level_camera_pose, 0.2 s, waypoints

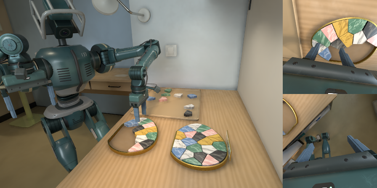R -381 215 523, 0 100 0, -71 0 -70, 110. L -30 374 719, 0 100 0, -42 0 -91, 65. Base. Camera 444, -2 35 94, 100 7 0
R405554381500600500429500430110 L493594430500600500458500409065 B500500500

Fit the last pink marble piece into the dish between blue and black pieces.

L498593442500600500479500402061
